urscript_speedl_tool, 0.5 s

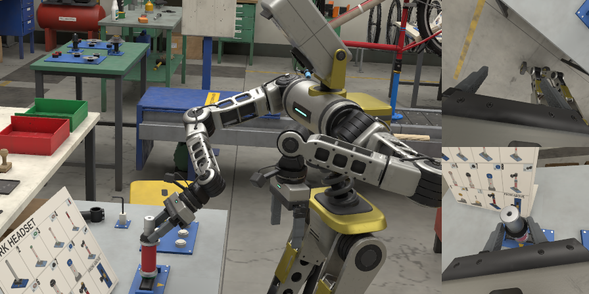R -148 782 1610, -74 64 -22, -28 0 96, 48. L 172 630 1339, 0 100 0, -29 0 96, 110. Base. Camera 1662, 1 31 95, 100 -5 0

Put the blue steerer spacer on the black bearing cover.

speedl(in_tool([-0.020, 0.004, -0.044, 0.00, 0.00, 0.00]), a=5) # right
rq_move(110) # right
speedl(in_tool([0.000, 0.000, 0.000, 0.00, 0.00, 0.00]), a=5) # left
rq_move(0) # left
set_base([0.000, 0.000, 0.000])
